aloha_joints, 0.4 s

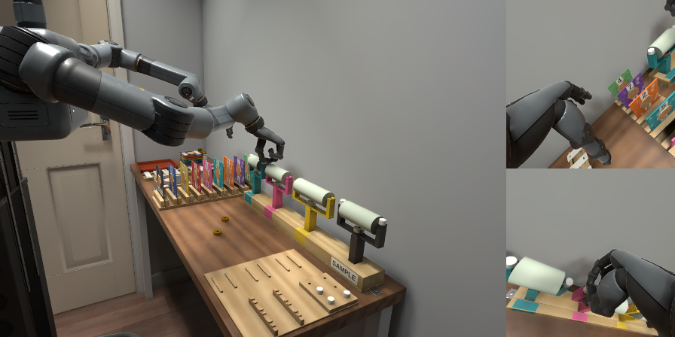R joints 62 23 -66 76 30 -72 72, 686 17 174, 0 0 -100, 100 -7 0, 0, tips 17 39 107, 24 50 109, 6 44 72, -13 41 64. L joints 55 95 -70 100 -101 37 -150, 564 361 208, 0 0 -100, -100 -2 0, 96, tips 17 13 122, 29 -106 123, 6 -107 125, -18 -107 121. Torso joints 740. Base. Camera 325 -980 476, 28 92 -29, 96 -28 2
[0.961, 1.659, -1.225, 1.744, -1.762, 0.647, -2.621, 1.00, 0.017, 0.013, 0.122, 0.029, -0.106, 0.123, 0.006, -0.107, 0.125, -0.018, -0.107, 0.121, 1.083, 0.397, -1.152, 1.330, 0.532, -1.263, 1.263, 0.00, 0.017, 0.039, 0.107, 0.024, 0.050, 0.109, 0.006, 0.044, 0.072, -0.013, 0.041, 0.064, 0.740, 0.000, 0.000, 0.000]

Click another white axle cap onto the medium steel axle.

[0.962, 1.654, -1.225, 1.739, -1.762, 0.650, -2.622, 1.00, 0.017, 0.013, 0.122, 0.029, -0.106, 0.123, 0.006, -0.107, 0.125, -0.018, -0.107, 0.121, 1.071, 0.385, -1.163, 1.302, 0.520, -1.237, 1.266, 0.00, 0.018, 0.044, 0.106, 0.024, 0.045, 0.107, 0.006, 0.044, 0.070, -0.013, 0.041, 0.062, 0.740, 0.000, 0.000, 0.000]
